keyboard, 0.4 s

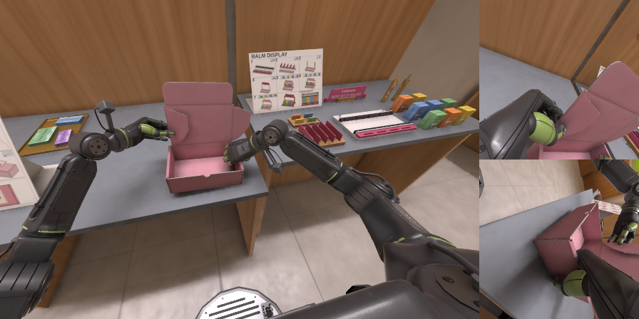R -7 484 471, -9 84 54, -95 10 -31, 2, tips 20 49 123, 20 67 124, 4 65 124, -13 63 120, -28 67 109. L -234 348 482, 83 44 34, 38 -1 -92, 2, tips 14 -36 123, 20 -52 124, 4 -53 125, -12 -53 121, -27 -52 110. Base. Camera 1356, 0 71 70, 100 0 0

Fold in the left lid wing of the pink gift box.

R> x2 L> z6 thumb 0 10 1 index 0 -6 0 middle 0 -7 0 ring 0 -5 0 little 0 -4 0
